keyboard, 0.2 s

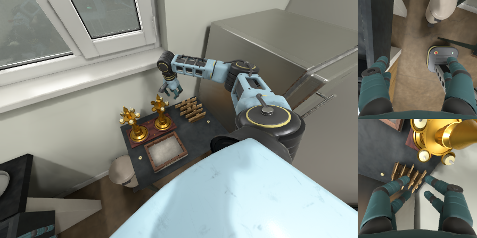R -32 498 534, 10 98 16, -83 -1 55, 28, tips 19 -22 131, 19 22 131, -19 22 131, -19 -22 131. L -482 556 -131, 0 100 0, 73 0 68, 112, tips 19 66 131, 19 -66 131, -19 -66 131, -19 66 131. Base. Head -43 55. Camera 766, 0 82 57, 100 0 0

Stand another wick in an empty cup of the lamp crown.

R> d40 f23 s8 k1 q1 j1
